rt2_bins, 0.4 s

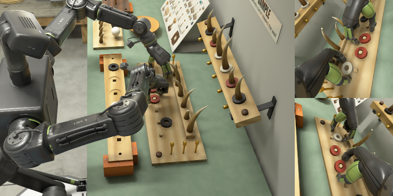R 486 152 26, 1 0 -100, 71 71 1, 54, tips 15 12 124, 23 81 125, 6 82 125, -10 41 66, -22 39 60. L 522 292 25, 1 -1 -100, -71 71 -1, 54, tips 15 -12 124, 24 -82 125, 6 -81 125, -10 -40 66, -21 -39 60. Base. Camera 305 -970 1089, 10 72 -69, 99 -12 2

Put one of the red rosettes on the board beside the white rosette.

0 128 128 121 128 128 128 112 128 128 128 128 128 128 128 128 128 128 128 128 128 128 128 128 128 121 129 127 127 110 128 128 128 128 128 128 128 128 128 128 128 128 128 128 128 128 128 128
